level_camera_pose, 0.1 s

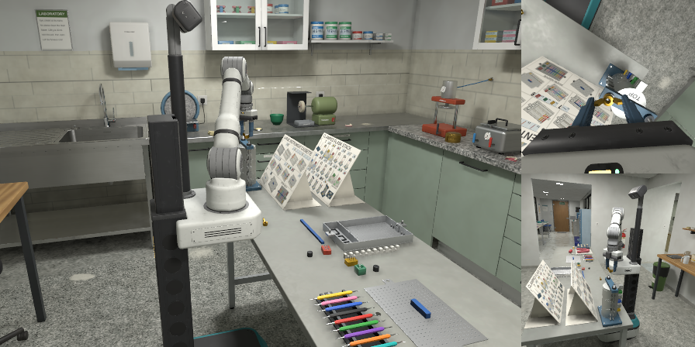R -72 408 1968, 1 100 0, -78 1 62, 49. Base. Camera 713, 0 30 95, 100 0 0
R482602742501600500422501562049 B500500500

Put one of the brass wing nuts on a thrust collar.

R483602743501600500422501562040
